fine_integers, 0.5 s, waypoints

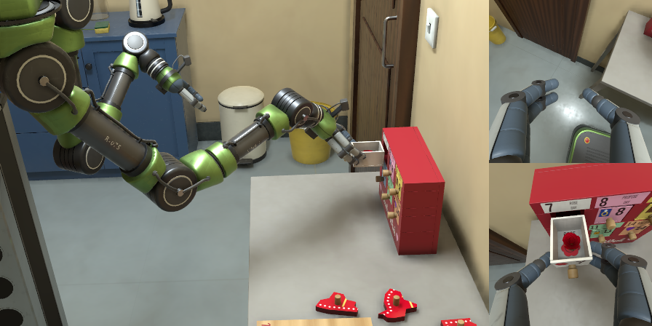R 748 71 164, 70 -13 -70, -18 -98 0, 50, tips 0 -33 144, 12 34 146, -12 34 146. L 385 395 198, 63 13 -76, 21 -98 0, 36, tips 0 27 146, 12 -26 147, -12 -26 147. Base. Camera 309 -1229 920, 10 86 -50, 99 -15 -6
74840,7114,16445,28205,-2541,11790,4981,0,-3278,14449,1152,3408,14643,-1151,3417,14599,38457,39548,19824,-28704,-3014,-10482,3588,0,2706,14555,1152,-2588,14651,-1152,-2596,14651,0,0,0

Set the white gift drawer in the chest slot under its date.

78629,6544,16437,28126,-2648,11900,3518,0,-874,13746,1151,1216,14141,-1151,1226,14100,38471,39555,19816,-28700,-3011,-10477,3619,0,2671,14515,1152,-2622,14659,-1151,-2630,14658,3,5,1
